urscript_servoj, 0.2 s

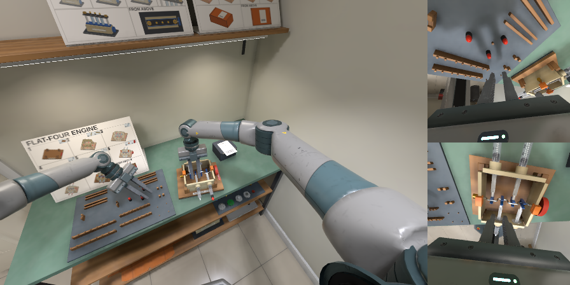R joints 72 12 -92 65 -91 86 54, 624 -39 106, -26 0 -97, 0 -100 0, 21. L joints 66 40 -95 72 119 -63 -110, 596 203 71, -24 -55 -80, 81 -56 14, 21. Torso joints 858. Base. Head -13 43. Camera 138 -16 788, 71 -17 -69, -23 -97 0
servoj([1.2585, 0.2024, -1.6138, 1.1420, -1.5938, 1.4956, 0.9414]) # right
rq_move(213) # right
servoj([1.1539, 0.7012, -1.6563, 1.2554, 2.0704, -1.1080, -1.9276]) # left
rq_move(213) # left
set_torso([0.858])
set_base([0.000, 0.000, 0.0000])
set_head([-0.2301, 0.7510])

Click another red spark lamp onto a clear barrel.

servoj([1.1125, 0.6285, -1.6037, 0.9409, 2.2124, -1.3357, -2.0464]) # left
set_base([0.000, 0.000, -0.0001])
